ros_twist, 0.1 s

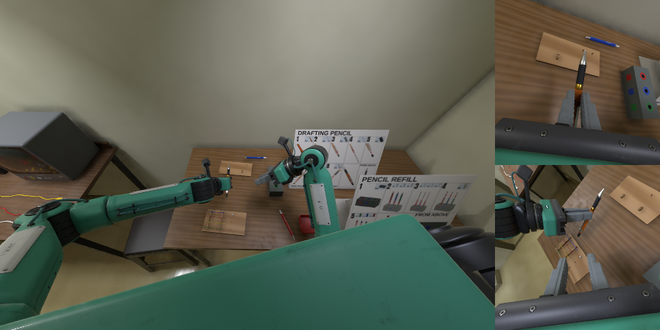R 447 -148 227, 25 69 -68, 63 -65 -42, 30. L 552 -27 116, 57 -43 -70, -37 -90 25, 10. Camera 128 -18 745, 60 -15 -78, -24 -97 0

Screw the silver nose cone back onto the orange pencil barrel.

right_twist: {linear: {x: 0.000, y: 0.000, z: 0.000}, angular: {x: 0.00, y: 0.00, z: 0.00}}
right_gripper: {position: 0.030}
left_twist: {linear: {x: 0.075, y: 0.022, z: -0.033}, angular: {x: -0.08, y: 0.84, z: 1.11}}
left_gripper: {position: 0.000}
